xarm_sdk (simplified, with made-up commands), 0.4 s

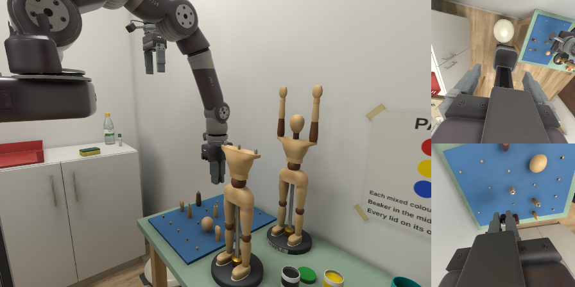R 474 -185 123, 1 0 -100, -100 3 -1, 14. L 400 104 490, 0 0 -100, 0 -100 0, 94. Base. Camera 24 -757 400, 60 77 -21, 79 -61 0
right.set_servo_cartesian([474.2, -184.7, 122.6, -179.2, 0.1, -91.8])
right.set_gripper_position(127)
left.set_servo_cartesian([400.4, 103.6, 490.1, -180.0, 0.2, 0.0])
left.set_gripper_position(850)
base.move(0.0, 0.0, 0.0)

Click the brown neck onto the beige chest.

right.set_servo_cartesian([439.9, -246.7, 191.7, -180.0, -0.2, -83.4])
right.set_gripper_position(0)
left.set_servo_cartesian([400.5, 104.0, 490.2, -180.0, 0.2, 0.0])
base.move(-0.2, -0.1, 0.0)
